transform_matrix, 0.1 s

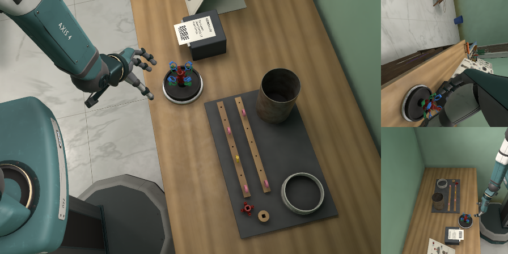R 353 292 158, 56 -13 -82, -1 99 -16, 81, tips 31 -14 122, 23 78 129, 2 86 128. Base. Camera 418 -187 945, 1 36 -93, 97 -22 -8
matrix: -0.826 -0.006 0.564 0.353 -0.095 0.987 -0.129 0.292 -0.556 -0.160 -0.815 0.158; gripper: 0.081; thumb: 0.031 -0.014 0.122; index: 0.023 0.078 0.129; middle: 0.002 0.086 0.128
base: 0.000 0.000 0.000

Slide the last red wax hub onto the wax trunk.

matrix: -0.877 0.111 0.468 0.359 0.038 0.986 -0.163 0.290 -0.479 -0.125 -0.869 0.161; gripper: 0.077; thumb: 0.033 -0.014 0.122; index: 0.022 0.074 0.129; middle: 0.002 0.083 0.129
base: 0.000 0.000 0.001
